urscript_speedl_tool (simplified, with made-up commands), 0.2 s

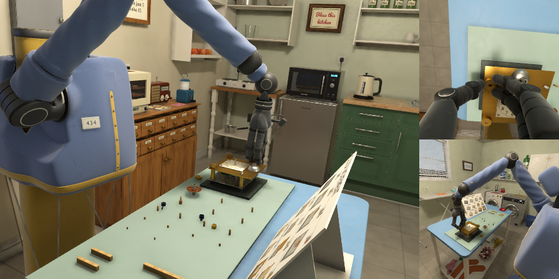R 198 367 1148, -1 100 0, -44 -1 -90, 12, tips 0 -19 177, 15 15 178, -15 16 178. Base. Camera 472, 2 26 96, 100 -8 0

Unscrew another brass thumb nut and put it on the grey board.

speedl(in_tool([-0.001, 0.000, 0.002, 0.00, 0.01, -1.58]), a=5)
rq_move(255)
set_thumb([0.000, 0.000, 0.000])
set_index([0.000, 0.000, 0.000])
set_middle([0.000, 0.000, 0.000])
set_base([0.000, 0.000, 0.00])
